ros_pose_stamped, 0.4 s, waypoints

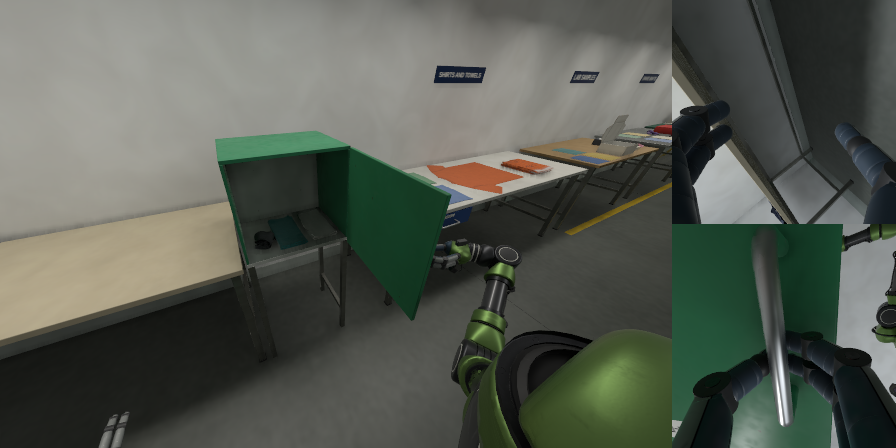R 498 -523 1030, 19 98 -2, -98 19 0, 0, tips 0 -6 145, 12 4 146, -12 5 145. L 534 416 697, 84 22 -49, -54 35 -77, 91, tips 0 54 146, 12 -54 147, -12 -53 147. Base. Head -24 32. Camera 115 -39 1500, 77 -35 -53, -41 -91 0
right_pose: {position: {x: 0.4981, y: -0.5234, z: 1.0303}, orientation: {x: -0.454, y: 0.550, z: 0.446, w: 0.540}}
right_gripper: {position: 0.0000}
right_thumb: {thumb_x: 0.0000, thumb_y: -0.0056, thumb_z: 0.1446}
right_index: {index_x: 0.0115, index_y: 0.0044, index_z: 0.1456}
right_middle: {middle_x: -0.0115, middle_y: 0.0049, middle_z: 0.1454}
left_pose: {position: {x: 0.5339, y: 0.4159, z: 0.6974}, orientation: {x: -0.535, y: 0.679, z: -0.200, w: 0.461}}
left_gripper: {position: 0.0906}
left_thumb: {thumb_x: 0.0000, thumb_y: 0.0543, thumb_z: 0.1458}
left_index: {index_x: 0.0115, index_y: -0.0537, index_z: 0.1466}
left_middle: {middle_x: -0.0115, middle_y: -0.0530, middle_z: 0.1470}
base: {forward: 0.0000, left: 0.0000, turn_left: 0.000}
head: {pan: -0.420, tilt: 0.558}

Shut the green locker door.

right_pose: {position: {x: 0.4967, y: -0.4826, z: 1.0303}, orientation: {x: -0.435, y: 0.566, z: 0.429, w: 0.554}}
right_thumb: {thumb_x: 0.0000, thumb_y: 0.0136, thumb_z: 0.1335}
right_index: {index_x: 0.0115, index_y: -0.0098, index_z: 0.1386}
right_middle: {middle_x: -0.0115, middle_y: -0.0092, middle_z: 0.1383}
left_pose: {position: {x: 0.5339, y: 0.4159, z: 0.6975}, orientation: {x: -0.535, y: 0.679, z: -0.201, w: 0.461}}
left_thumb: {thumb_x: 0.0000, thumb_y: 0.0546, thumb_z: 0.1458}
left_index: {index_x: 0.0115, index_y: -0.0529, index_z: 0.1468}
left_middle: {middle_x: -0.0115, middle_y: -0.0534, middle_z: 0.1470}
